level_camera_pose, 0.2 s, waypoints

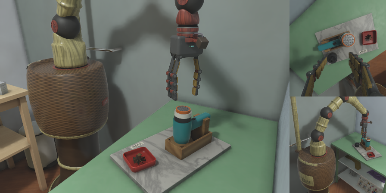R 127 237 645, 0 100 -1, -93 -1 -38, 74. Camera 432, -1 36 93, 100 2 0
R532559411500600499407499462074

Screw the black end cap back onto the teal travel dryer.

R534564422500600499414499449075
